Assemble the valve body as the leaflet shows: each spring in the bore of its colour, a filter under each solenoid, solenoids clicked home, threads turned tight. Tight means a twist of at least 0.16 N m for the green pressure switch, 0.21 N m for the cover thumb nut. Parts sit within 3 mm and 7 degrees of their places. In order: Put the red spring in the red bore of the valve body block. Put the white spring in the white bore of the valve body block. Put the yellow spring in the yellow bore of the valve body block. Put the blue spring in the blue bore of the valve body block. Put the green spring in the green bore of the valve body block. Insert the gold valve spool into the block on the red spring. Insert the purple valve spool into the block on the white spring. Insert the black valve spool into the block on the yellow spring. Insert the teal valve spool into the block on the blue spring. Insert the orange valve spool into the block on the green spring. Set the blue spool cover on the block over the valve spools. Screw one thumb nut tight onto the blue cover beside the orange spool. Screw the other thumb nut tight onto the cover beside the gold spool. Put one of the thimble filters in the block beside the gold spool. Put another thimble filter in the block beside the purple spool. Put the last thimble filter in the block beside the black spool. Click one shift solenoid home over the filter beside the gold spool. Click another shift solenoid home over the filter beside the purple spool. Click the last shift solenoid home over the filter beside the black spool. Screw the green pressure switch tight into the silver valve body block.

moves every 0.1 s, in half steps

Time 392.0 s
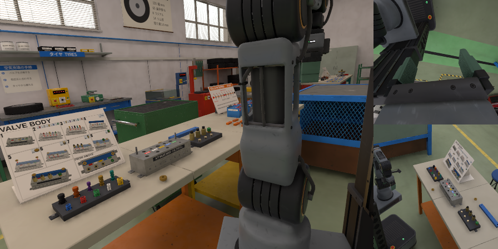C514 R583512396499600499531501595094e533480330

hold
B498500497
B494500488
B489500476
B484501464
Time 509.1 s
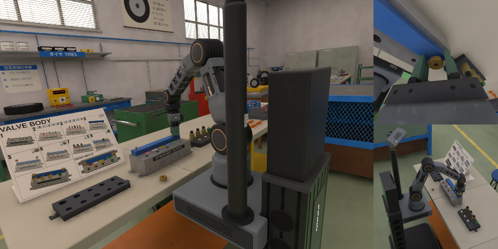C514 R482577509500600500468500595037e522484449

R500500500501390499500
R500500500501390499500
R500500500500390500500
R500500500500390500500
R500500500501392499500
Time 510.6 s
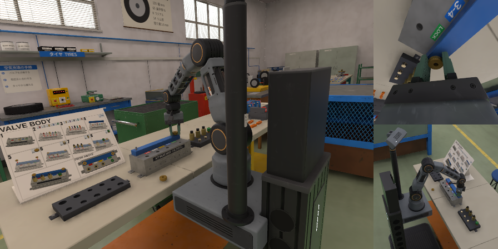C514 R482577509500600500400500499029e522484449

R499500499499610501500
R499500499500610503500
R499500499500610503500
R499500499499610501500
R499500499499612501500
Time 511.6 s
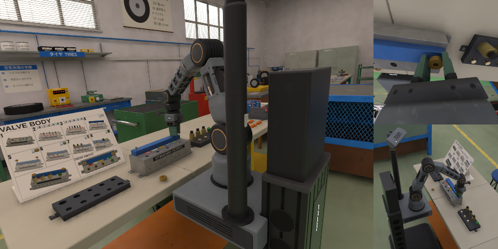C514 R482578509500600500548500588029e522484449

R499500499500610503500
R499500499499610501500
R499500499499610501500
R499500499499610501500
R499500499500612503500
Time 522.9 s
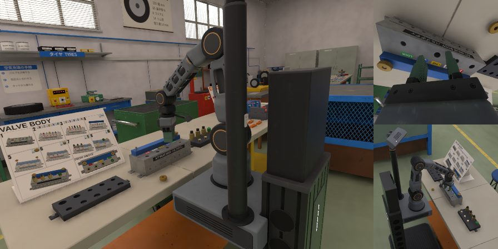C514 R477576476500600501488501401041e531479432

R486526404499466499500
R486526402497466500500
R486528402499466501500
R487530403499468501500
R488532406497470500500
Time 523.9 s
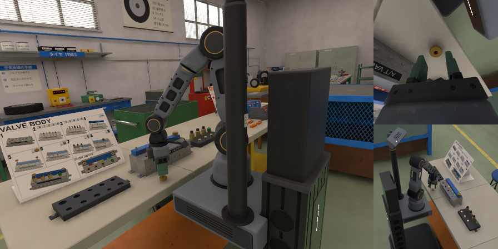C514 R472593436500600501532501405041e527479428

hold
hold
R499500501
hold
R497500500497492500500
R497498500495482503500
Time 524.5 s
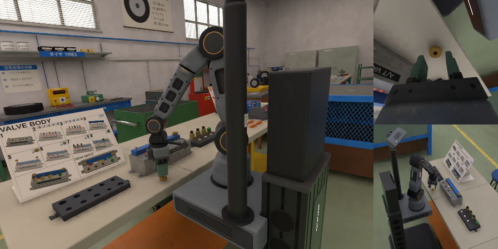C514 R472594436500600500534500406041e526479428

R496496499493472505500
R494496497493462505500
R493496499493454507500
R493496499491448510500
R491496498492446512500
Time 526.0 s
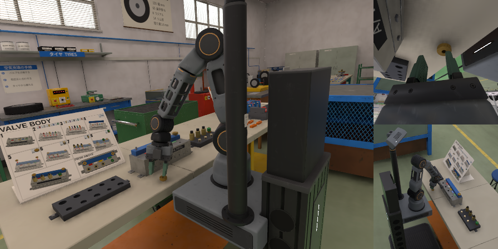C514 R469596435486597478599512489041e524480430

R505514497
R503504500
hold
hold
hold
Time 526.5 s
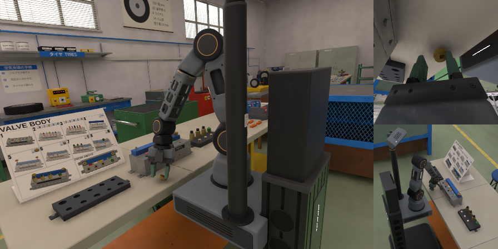C514 R470598434486597478599512489042e523480431

R499498499
R499492499
R500488500
R500486500
R500486500503498497500
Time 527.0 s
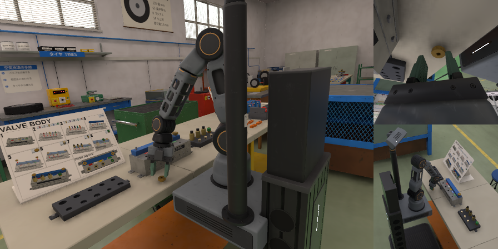C514 R470595434486597478599512489041e526480430

R503486500509494492500
R509488505521492489500
R513492509527492484500
R510498509525494484500
R506504508518498489500
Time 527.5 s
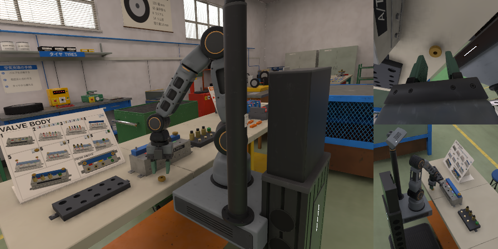C514 R472593436497600495600502496041e528479428

R505506507510500495500
hold
R500500500
hold
R499502499
R497512497500498500500
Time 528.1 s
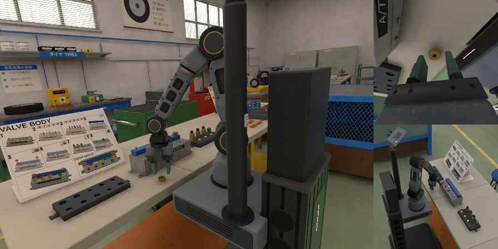C514 R472594436500600500600500497041e527479428

R495524493
R495536493
R499538499
R500524500
R500508500
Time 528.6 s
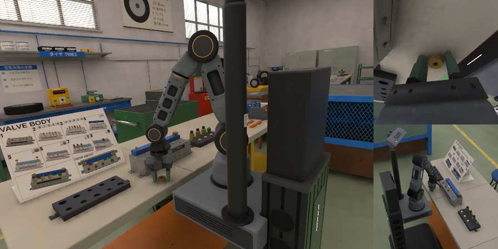C514 R471602435500600500600500497041e518481429

R500500500500500500500
hold
R501500501500500500460
R500500500500500500460
R500500500500500500460
R500500500500500500463
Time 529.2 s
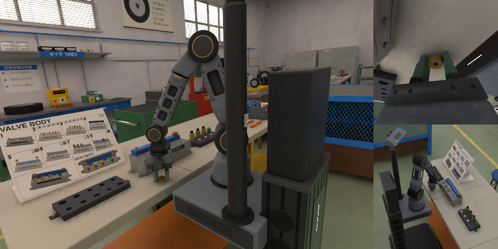C514 R471602436500600500600500497030e518481429

hold
hold
R500498500
R500490500
R499478501500498500500
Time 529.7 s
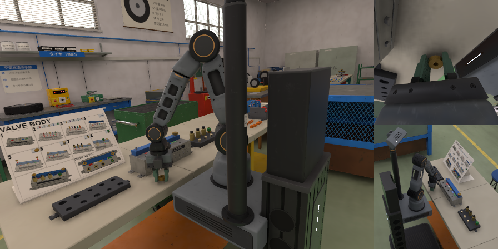C514 R472600436500600500600500498029e519481429

R492452509500488500500
R483430517501474499500
R466424532501458499500
R454430545501444499500
R446440551500438500500
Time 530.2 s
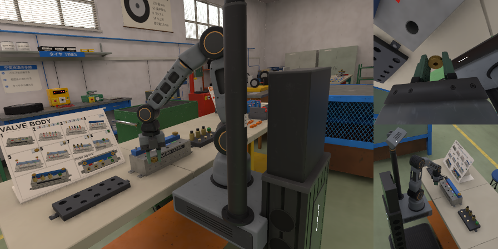C514 R463582444500600500594500534029e528479428

R445450553500436500500
R444456554501436499500
R441458557503438500500
R440462559501444501500
R442472556500452500500
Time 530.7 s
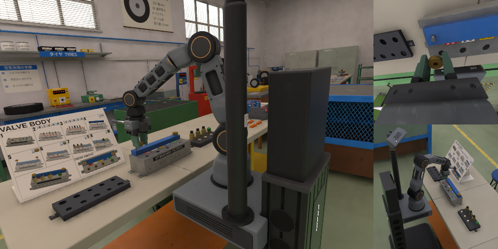C514 R447571459500600500561500579029e519481433

R457492542500470500500
R476510524501486501500
R489510509
hold
hold
hold
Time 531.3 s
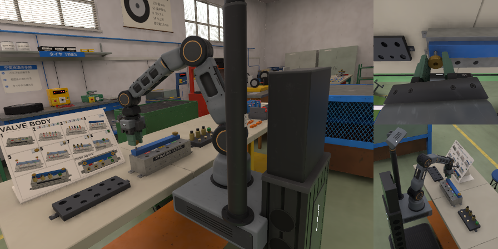C514 R442572464500600500552500585029e513483436

R500508500
R500514500
R500516500
R500514500
R500514500
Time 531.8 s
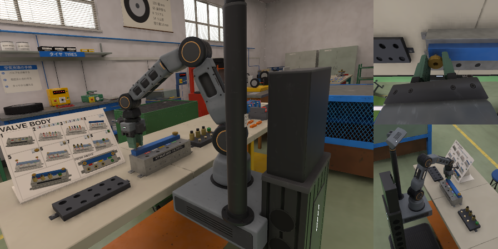C514 R442575464500600500552500585029e511484437

R500514500
hold
hold
R501502499500542500500
R501502499500586500500
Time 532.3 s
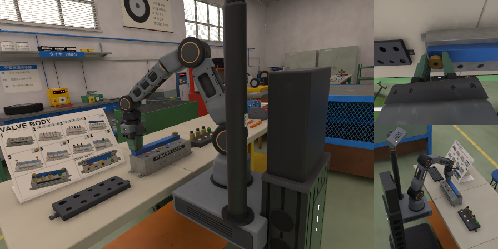C514 R442577464500600500563500578029e511484437

R501502499500602500500
R501502499497604500500
R501502499497604500500
R501502499499604501500
R501502499499604501500
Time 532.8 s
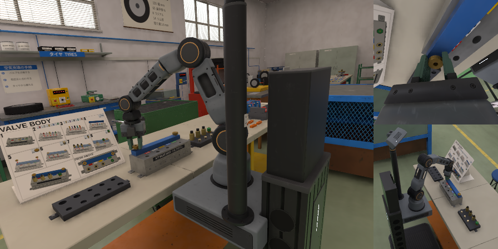C514 R442577464500600500600500492029e510484437

R501502499499604501500
R503502500499602501500
R503502500499602501500
R503502500500604500500
R503502500499604499500
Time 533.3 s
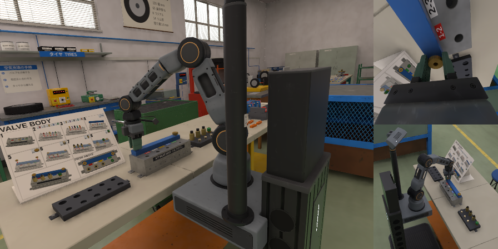C514 R442577464500600500550500413029e510484437

R503502500497604500500
R501502499499596501500
R501502499500560500500
R501502499499522499500
hold
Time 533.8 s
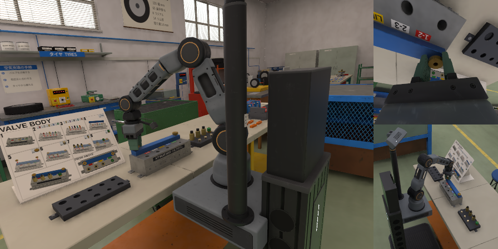C514 R442577464500600500486500401029e510484437

hold
R501502499500500500510
R501502499500500500508
hold
hold
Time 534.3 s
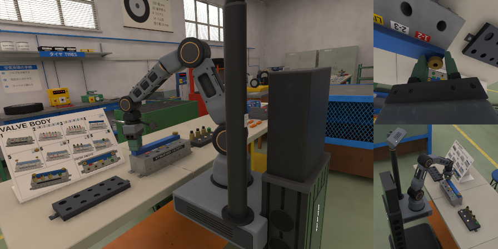C514 R442577463500600500486500401037e510484437

R500500500500474500500
R501500501500426500500
R501500501501394499500
R500500500501386499500
R499500499500384500500
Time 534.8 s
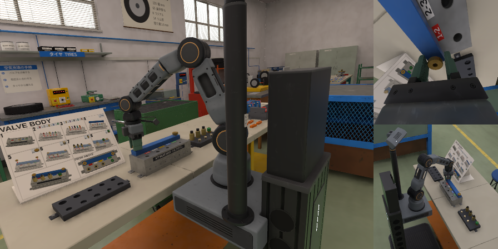C514 R442577463500600500561500421037e510484437

R500500500500382500500
R501500501501384499500
R500500500501384499500
R500500500500384500500
R500500500500384500500
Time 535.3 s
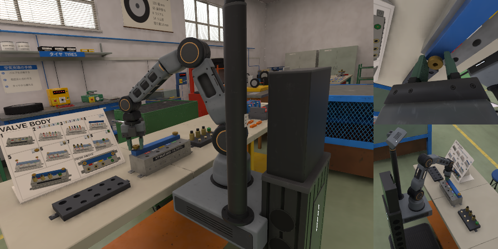C514 R442577463500600500598500520037e510484437

R500498500501384499500
R500500500501382499500
R500500500500384500500
R500500500500386500500
R500500500501384499500
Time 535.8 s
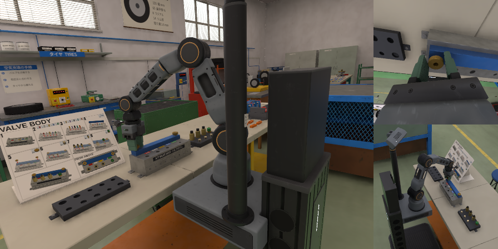C514 R442577463500600500526500597037e510484437

R500500500503384500500
R500500500500384500500
R500500500500384500500
R500500500501384499500
R501500501501384499500
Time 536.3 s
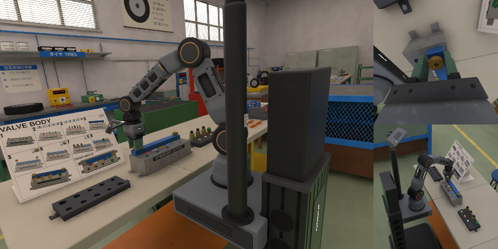C514 R442577463500600500425500566037e510484437

R500500500500384500500
R500500500500384500500
R500500500501384501500
R500500500501384501500
R500500500501384499500
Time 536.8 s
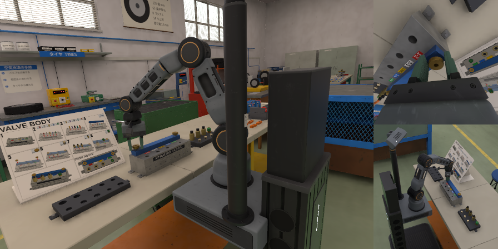C514 R442577463500600500407500463037e511484437

R500498500501384499500
R500500500500410500463
R500500500500456500500
hold
hold
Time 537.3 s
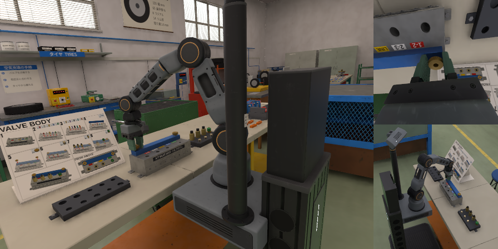C514 R442577464500600500438500421029e510484437

R500500500
hold
R500500500500526500500
R500500500499574501500
R500500500499606501500
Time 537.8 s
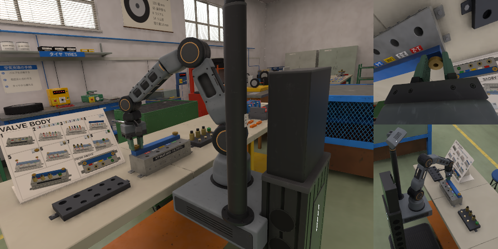C514 R442577463500600500414500449029e510484437

R500500500499614501500
R500500500499616501500
R501500501499616501500
R501500501499616501500
R501500501499616501500
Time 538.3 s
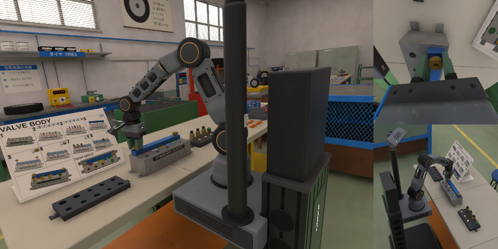C514 R442577463500600500416500554029e510484437

R503500500499616501500
R503500500499618501500
R503500500500618500500
R503500500500616500500
R503500500499616501500
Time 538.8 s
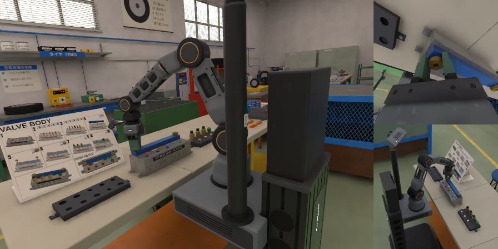C514 R442577464500600501511499599029e510484437

R504500498499616501500
R504500498497616500500
R504500498497616500500
R503500497497616500500
R503500497497618500500
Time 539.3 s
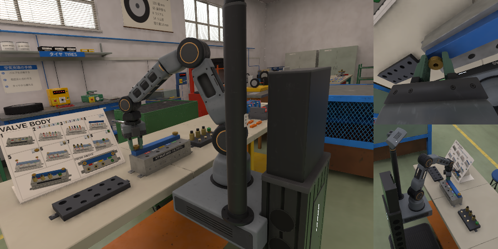C514 R442577464500600500594500535029e510484437

R503500497497618500500
R503500497499616501500
R501500499499616501500
R501500499499616501500
R501500499499616501500
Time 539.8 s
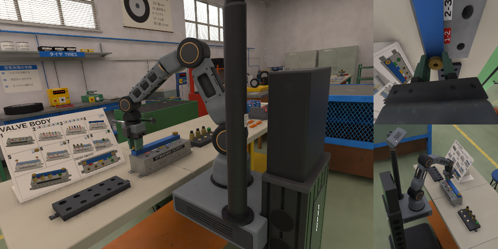C514 R442577464500600500573500432029e510484437

R501500499499618501500
R501500499499618501500
R501500499499616501500
R501500499499590501500
R501500499500542500500
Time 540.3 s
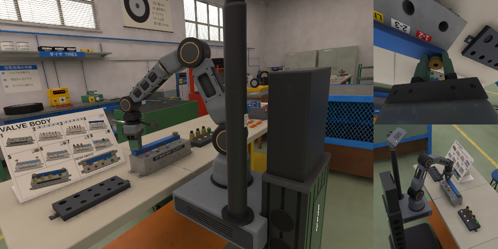C514 R442577464500600500487500401029e510484437

hold
hold
R501500499500500500510
R501500499500500500508
hold
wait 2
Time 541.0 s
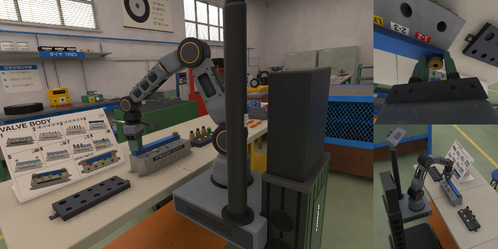C514 R442577463500600500485500401037e510484437

hold
R499500501500492500500
R499500501500454500500
R500500500500412500500
R500500500500394500500
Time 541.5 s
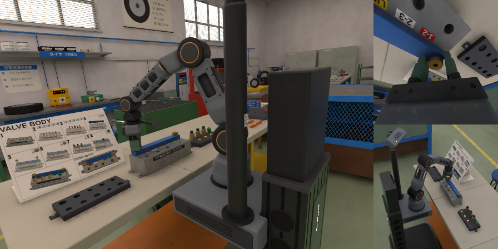C514 R442577464500600500519500402037e510484437

R500498500501392499500
R500500500501392499500
R500500500500390500500
R500500500500390500500
R500500500501390499500
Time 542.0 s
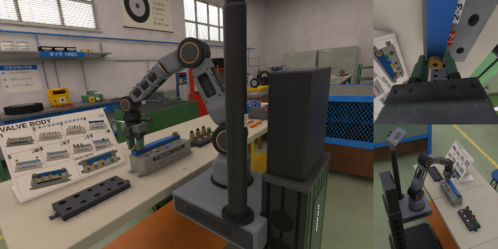C514 R442577464500600500594500467037e510484437

R500500500501392499500
R500500500500392500500
R501500501500390500500
R500500500501392499500
R500500500501392499500
